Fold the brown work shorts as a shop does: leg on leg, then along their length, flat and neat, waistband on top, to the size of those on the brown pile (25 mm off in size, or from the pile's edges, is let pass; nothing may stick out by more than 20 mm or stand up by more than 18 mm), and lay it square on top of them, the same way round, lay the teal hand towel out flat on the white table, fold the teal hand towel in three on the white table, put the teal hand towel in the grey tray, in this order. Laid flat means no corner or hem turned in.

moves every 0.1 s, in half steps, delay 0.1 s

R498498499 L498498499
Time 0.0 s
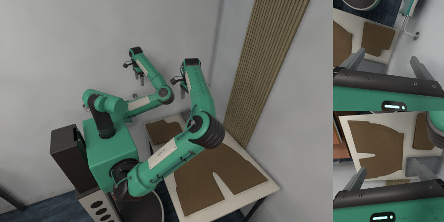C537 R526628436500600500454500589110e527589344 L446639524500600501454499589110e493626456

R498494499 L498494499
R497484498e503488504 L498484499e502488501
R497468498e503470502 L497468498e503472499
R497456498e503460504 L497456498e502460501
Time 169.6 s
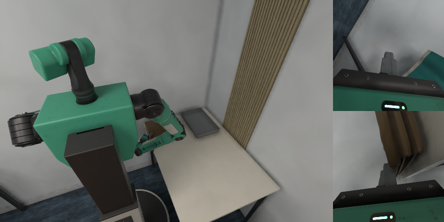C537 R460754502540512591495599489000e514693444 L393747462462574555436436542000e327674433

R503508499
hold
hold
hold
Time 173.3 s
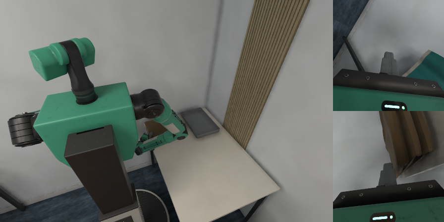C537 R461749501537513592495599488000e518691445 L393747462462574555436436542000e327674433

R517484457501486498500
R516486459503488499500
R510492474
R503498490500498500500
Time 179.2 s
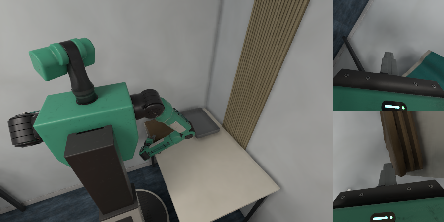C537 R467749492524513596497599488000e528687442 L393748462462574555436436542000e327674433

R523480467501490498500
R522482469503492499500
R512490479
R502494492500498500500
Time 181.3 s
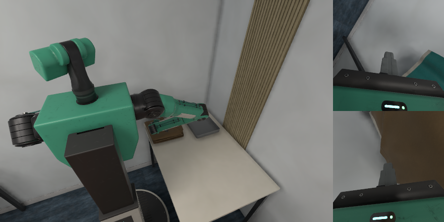C537 R477738516512558580491581443000e549659455 L393747462462574555436436542000e327674433

R517502576477500503500
R519510581479498504500
R521514585479498504500
R520516582478500502500
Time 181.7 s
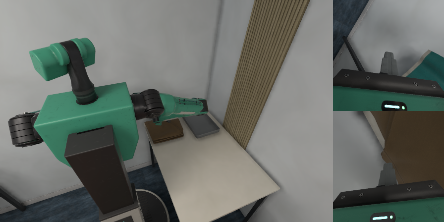C537 R481740534510571569489570429000e549653461 L393747462462574555436436542000e327674433

R519518577478500502500e474490538
R514520565480498503500e472490537
R512518552482498504500
R507520533485500503500
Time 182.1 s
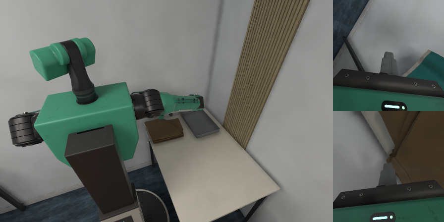C537 R485744551508582557489558419000e544651468 L393747462462574555436436542000e327674433

R501520519
R499520511497500501500
R499522506
R501520503
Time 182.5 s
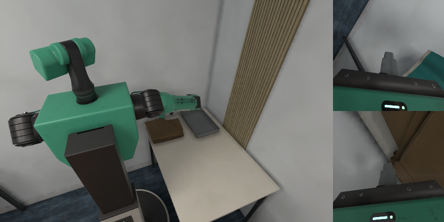C537 R486750555507585552488553416000e540653472 L393747462462574555436436542000e327674433

R499518497
R499516497
R499514497
R499510497
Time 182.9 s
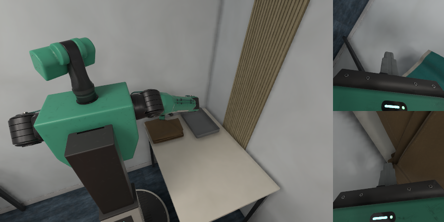C537 R486754556507585552488553416000e537655472 L393747462462574555436436542000e327674433

R499508497
R499506497
hold
hold
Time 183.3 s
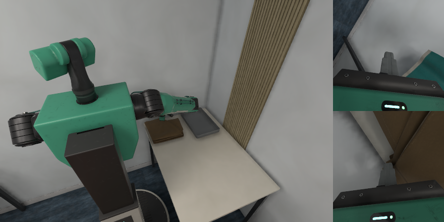C537 R486756556507585552488553416000e536656472 L393747462462574555436436542000e327674433

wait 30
R499488497
R499478497
R499474497
R502474497
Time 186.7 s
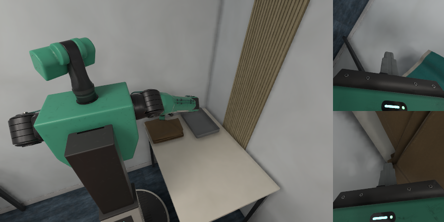C537 R486753556507585552488553416000e537655472 L393748462462574555436436542000e327674433

R504478493
R510484487
R523488472
R537492459
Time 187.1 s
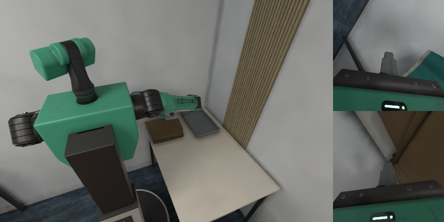C537 R488750554507585552488553416000e540653471 L393748462462574555436436542000e327674433

R534496459
R524500470
R514506483
R508512491
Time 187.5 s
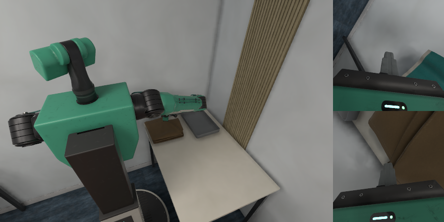C537 R494750546507585553488553416000e547650466 L393747461462574555436436542000e327674433

R504514493
R501514494
R499512497
R499510497
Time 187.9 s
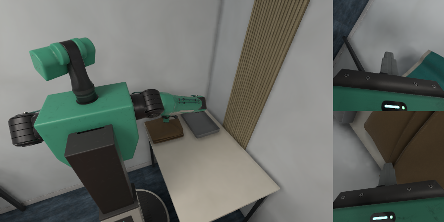C537 R495753546507585552488553416000e547651465 L393748462462574555436436542000e327674433

R499508497
R498508499
hold
hold
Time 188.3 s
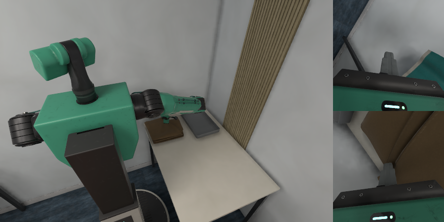C537 R495756546507585552488553416000e546652465 L393747462462574555436436542000e327674433

hold
hold
hold
hold
hold
hold
hold
hold
hold
R499498497
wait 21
R499492497
R499484497
R499480497
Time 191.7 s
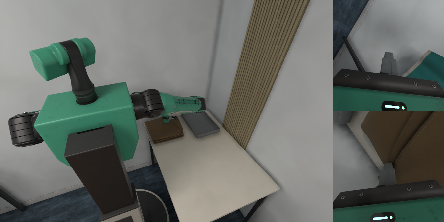C537 R495755546507585552488553416000e546652465 L393748462462574555436436542000e327674433

R499478497
R499476497
R497476496
R495476493504500497500
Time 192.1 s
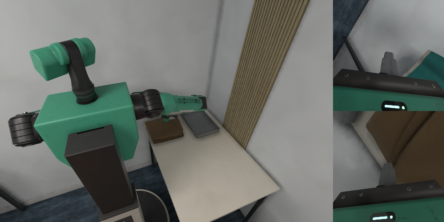C537 R495750545507585552488553416000e548650465 L393747462462574555436436542000e327674433

R493476487508500498500
R485474473514500499500e512492491
R477470460517500498500
R471470445517500498500
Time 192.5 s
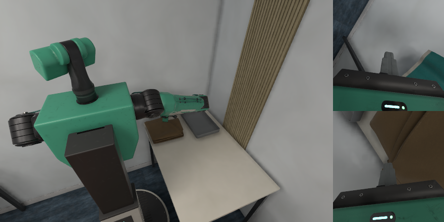C537 R493745541508581559489559420000e550648463 L393748462462574555436436542000e327674433

R465472435517500498500
R460474427517500498500
R458478424518500496500
R461482426518500496500
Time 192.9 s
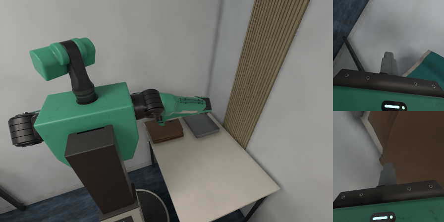C537 R486739527509572569490569429000e553649459 L393747462462574555436436542000e327674433

R465488428518500496500
R471494433523500497500
R477498439527500497500
R479500443530502496500
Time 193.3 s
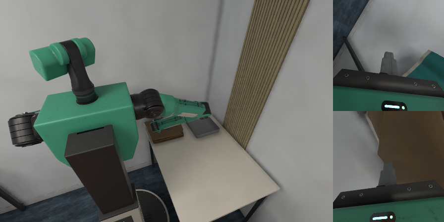C537 R479737512511560579491580440000e552655454 L393748462462574555436436542000e327674433

R481500444531502494500e478546483
R482502446529502493500
R483502449528502495500
R487504449528502495500
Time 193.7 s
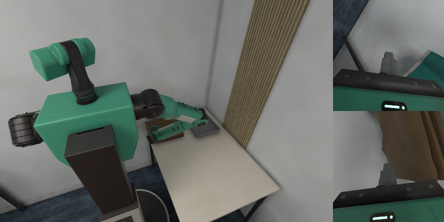C537 R475738501514541590494591459000e547665450 L393748462462574555436436542000e327674433

R490506453525502496500
R490508456524500495500
R491508458523500497500
R492508461522502498500
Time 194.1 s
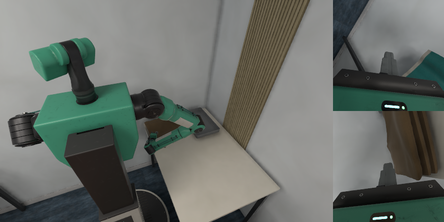C537 R473740491516523596497597477000e542675444 L393747462462574555436436542000e327674433

R493508467518502496500
R496504479511500497500
hold
hold
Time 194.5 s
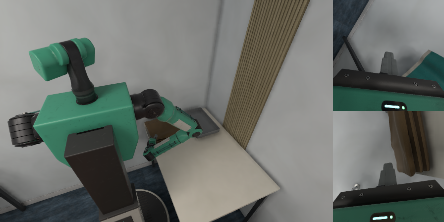C537 R472741485517512598498599488000e538680440 L393747462462574555436436542000e327674433

hold
hold
hold
R498498499
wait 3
B500504501
B500516504
